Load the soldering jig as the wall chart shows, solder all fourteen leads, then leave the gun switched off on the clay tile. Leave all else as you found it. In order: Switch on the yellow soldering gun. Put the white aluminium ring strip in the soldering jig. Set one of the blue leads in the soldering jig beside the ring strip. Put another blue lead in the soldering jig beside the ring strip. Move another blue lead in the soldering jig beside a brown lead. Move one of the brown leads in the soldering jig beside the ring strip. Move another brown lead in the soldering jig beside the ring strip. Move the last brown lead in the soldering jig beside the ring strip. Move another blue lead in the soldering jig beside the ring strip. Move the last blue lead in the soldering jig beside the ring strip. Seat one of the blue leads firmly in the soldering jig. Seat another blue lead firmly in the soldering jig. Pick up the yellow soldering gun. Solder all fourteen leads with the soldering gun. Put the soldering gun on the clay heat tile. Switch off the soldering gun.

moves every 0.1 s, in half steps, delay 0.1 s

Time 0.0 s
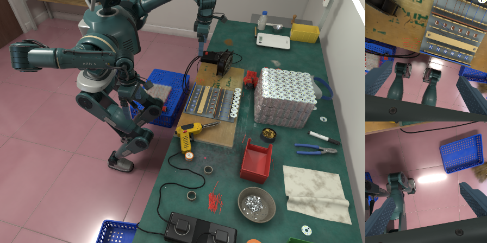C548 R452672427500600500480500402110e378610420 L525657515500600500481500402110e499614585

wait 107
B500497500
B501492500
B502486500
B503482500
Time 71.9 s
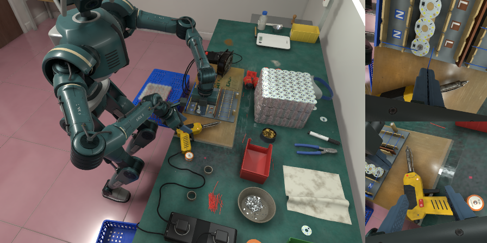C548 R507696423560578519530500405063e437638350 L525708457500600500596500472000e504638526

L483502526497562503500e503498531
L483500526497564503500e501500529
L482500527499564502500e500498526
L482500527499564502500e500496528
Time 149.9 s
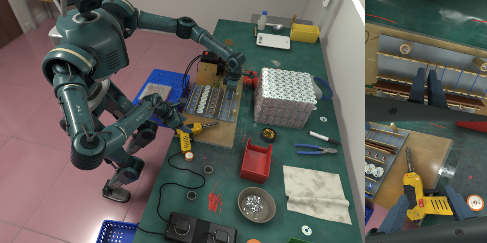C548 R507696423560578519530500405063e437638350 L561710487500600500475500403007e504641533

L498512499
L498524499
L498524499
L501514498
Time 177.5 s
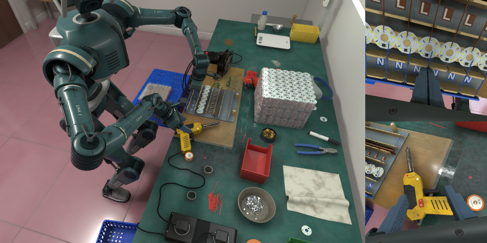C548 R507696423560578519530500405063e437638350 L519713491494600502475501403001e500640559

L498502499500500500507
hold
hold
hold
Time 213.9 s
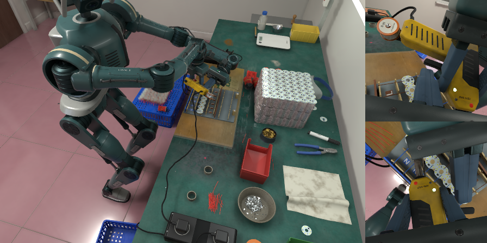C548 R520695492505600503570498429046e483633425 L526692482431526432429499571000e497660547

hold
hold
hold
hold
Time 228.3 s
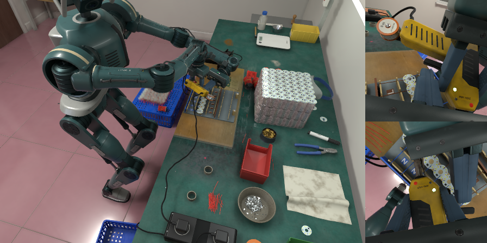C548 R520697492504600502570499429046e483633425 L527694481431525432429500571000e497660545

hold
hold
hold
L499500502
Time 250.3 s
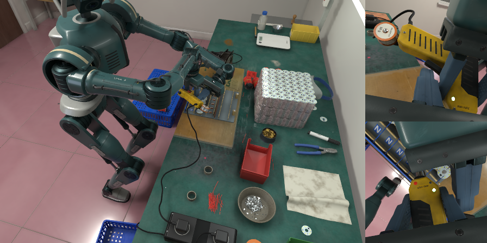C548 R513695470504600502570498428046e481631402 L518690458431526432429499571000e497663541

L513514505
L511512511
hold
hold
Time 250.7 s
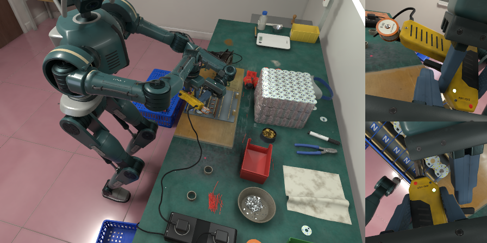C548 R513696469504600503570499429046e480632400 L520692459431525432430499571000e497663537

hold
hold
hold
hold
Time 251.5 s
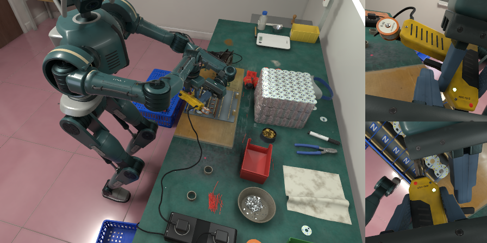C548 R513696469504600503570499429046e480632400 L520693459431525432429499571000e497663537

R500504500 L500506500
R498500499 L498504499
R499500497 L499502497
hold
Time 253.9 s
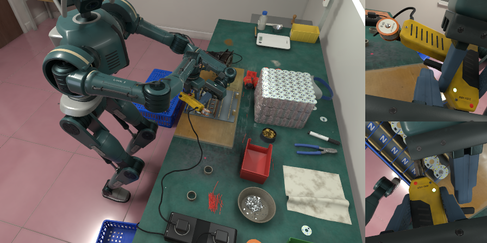C548 R514698469504600503570499429046e480633400 L520694458431525432429499571000e497663535

R500498500
L499498502
R502496501 L501498503
R502492501 L501494503
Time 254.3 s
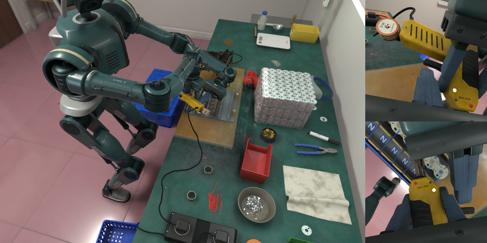C548 R514698469504600503570499429046e480633400 L520694458431525432429499571000e497663535

R499486502 L498488499
R492486499 L483480489e503492519
R484490496 L471476480e498496525
R483496495 L471484482e496502520
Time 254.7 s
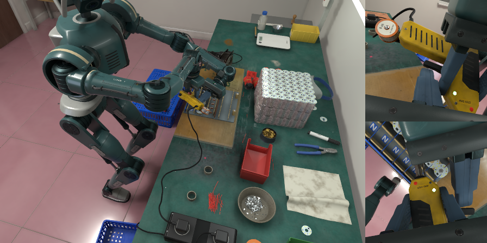C548 R513696469504600502570499429046e480632400 L518691457431525432429499571000e497662537

R484502496 L478494491
R489504500 L495506502
R496502500 L508514512
L511510511
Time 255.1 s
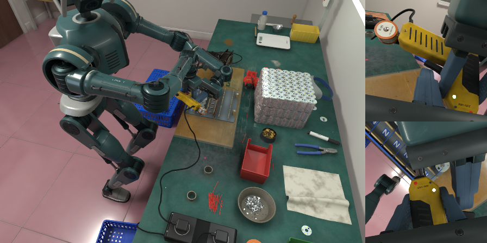C548 R510695468504600502570498429046e480631398 L516691456431526432429499571000e496663541

hold
hold
hold
hold
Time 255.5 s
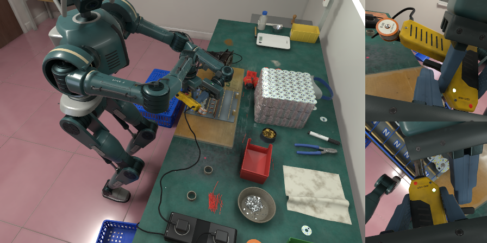C548 R510696468504600503570499429046e480632398 L517692457431525432429499571000e496663540

hold
hold
R500502500 L500506500
R500508500 L500510500
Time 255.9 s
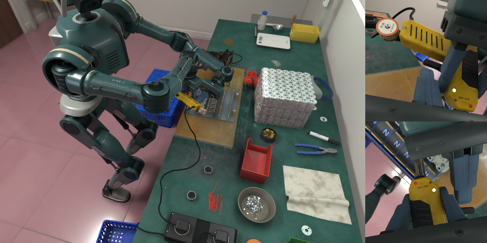C548 R510696468504600503570499429046e480632398 L517692457431525432429499571000e496663540

R500508500 L500510500
R500504500 L500508500
R499502497 L499504497
hold
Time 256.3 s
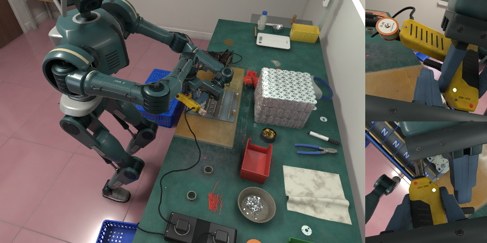C548 R510697468504600503570499429046e480633398 L517694457431525432429499571000e496664539

R499498497
L500500500
hold
hold
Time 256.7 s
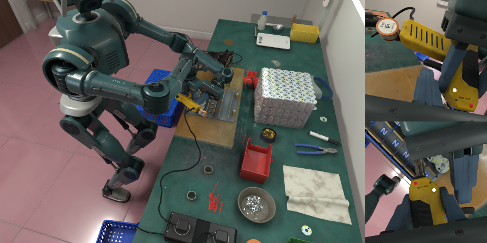C548 R510698468504600503570499429046e480633398 L517694457431525432429499571000e496664538

hold
hold
hold
hold
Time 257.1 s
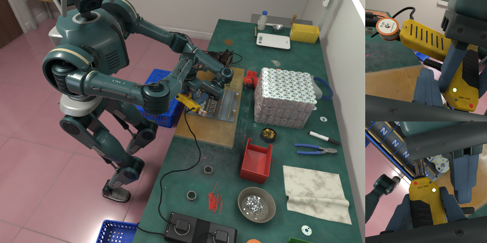C548 R510698468504600503570499429046e480633398 L517694457431525432429499571000e496664538

hold
hold
hold
hold
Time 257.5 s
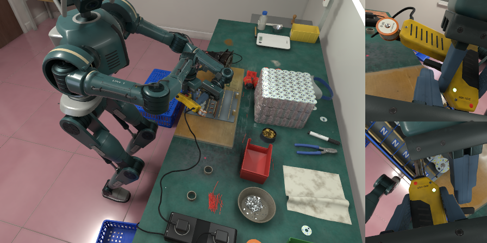C548 R510698468504600503570499429046e480633398 L517694457431525432429499571000e496664538

hold
hold
R500498500
hold
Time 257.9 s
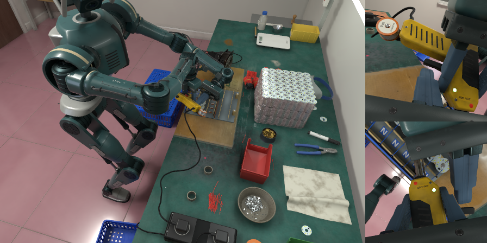C548 R510698468504600503570499429046e480633398 L517694457431525432429499571000e496664538

hold
hold
hold
hold
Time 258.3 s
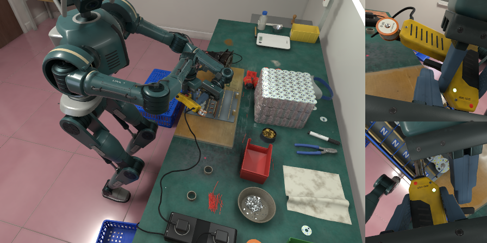C548 R510698468504600503570499429046e480633398 L517694457431525432429499571000e496664538

hold
R500498500
L501500503
R501496503 L501498503
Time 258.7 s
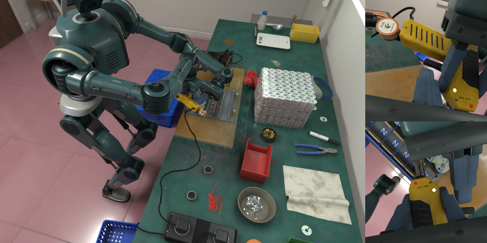C548 R510698468504600503570499429046e480633398 L517694457431525432429499571000e496664538

R499492502 L501492503
R501486498e500488500 L499486497
R501488487e499486493 L492480477
R503492475e495488481 L486478460
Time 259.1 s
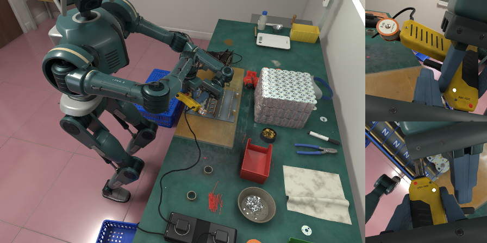C548 R510696468504600502570499429046e480632398 L517693457431525432429499571000e496663539

R504498469 L491486458
R507498473 L501492466
R504500484 L508504486e502490473
L513514505
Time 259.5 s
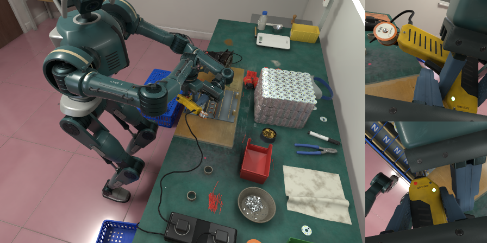C548 R511695462504600502570499428046e478630393 L516690449431526432429499571000e497663535

L511512511
hold
hold
hold
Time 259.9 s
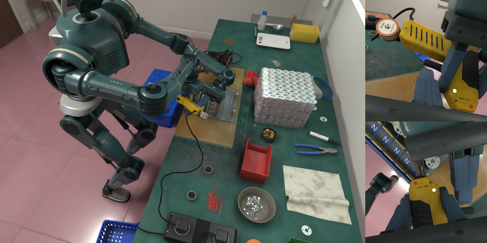C548 R511696462504600503570499429046e478630393 L518692451431525432429499571000e497662532

hold
hold
hold
hold
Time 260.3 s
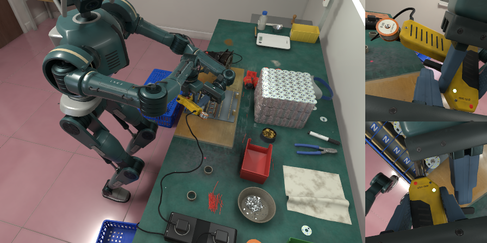C548 R511696462504600503570499429046e478630393 L518692451431525432429499571000e497662533

hold
R501502498 L503504499
R503506497 L503510497
R503508497 L503510497
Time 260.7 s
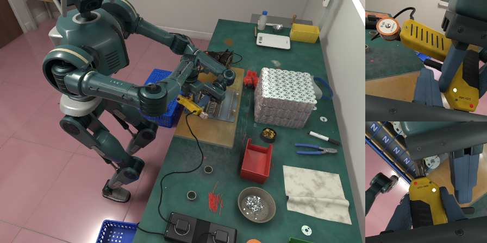C548 R511696462504600503570499429046e478631393 L518693451431525432429499571000e497662532

R501506498 L501508498
R499502497
L499500497
R499498497
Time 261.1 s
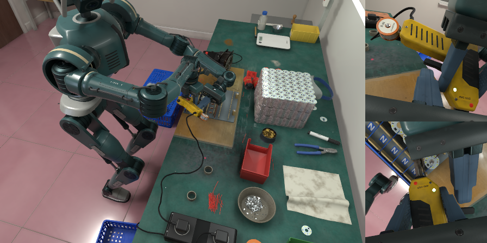C548 R511698461504600503570499429046e478631393 L518694450431525432430499571000e497663530

hold
hold
hold
hold
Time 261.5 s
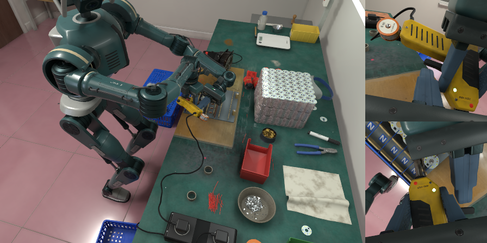C548 R511698461504600503570499429046e478631392 L518694450431525432429499571000e497663530

hold
hold
hold
hold
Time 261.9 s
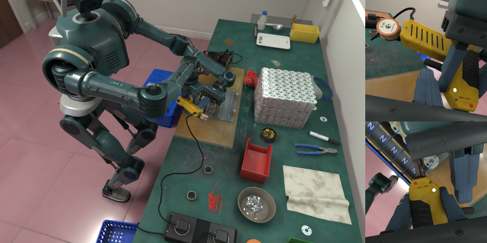C548 R511698461504600503570499429046e478631392 L518694450431525432429499571000e497663530

hold
hold
hold
hold
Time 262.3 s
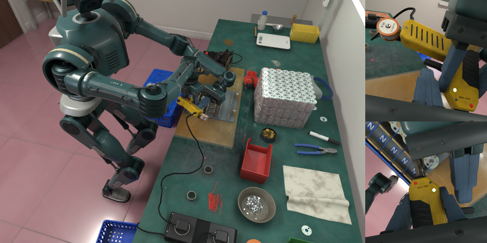C548 R511698461504600503570499429046e478631392 L518694450431525432429499571000e497663530

hold
hold
hold
R500498500
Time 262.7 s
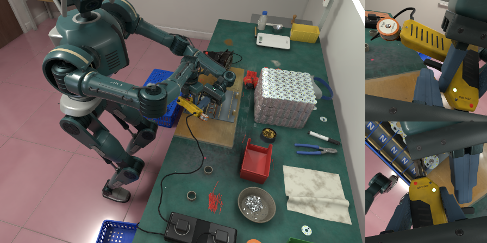C548 R511698461504600503570499429046e478631392 L518694450431525432429499571000e497663530

hold
hold
hold
R500498500
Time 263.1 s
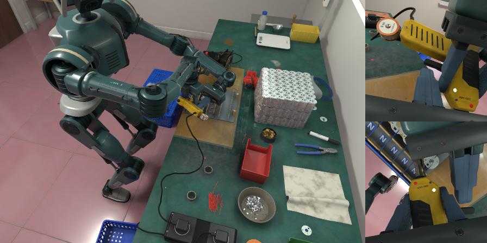C548 R511698461504600503570499429046e478631393 L518694450431525432429499571000e497663530

L499500502
hold
R501496503 L501498503
R501490503 L501494503
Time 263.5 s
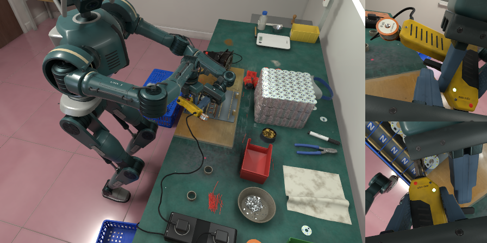C548 R511698461504600503570499429046e478631393 L518694450431525432429499571000e497663531

R500486500 L498488499
R493488497 L483480489
R484492496 L471476480
R483496495 L470484484
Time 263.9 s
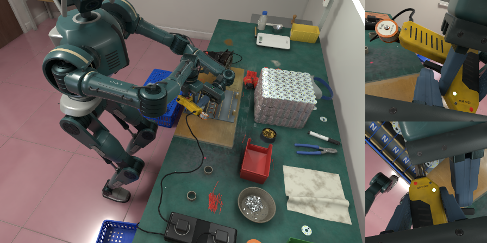C548 R511696461504600502570499429046e478631392 L516691449431525432429499571000e497663532

R484500498 L478494491
R489502500 L495506502
L510514513
L511512511
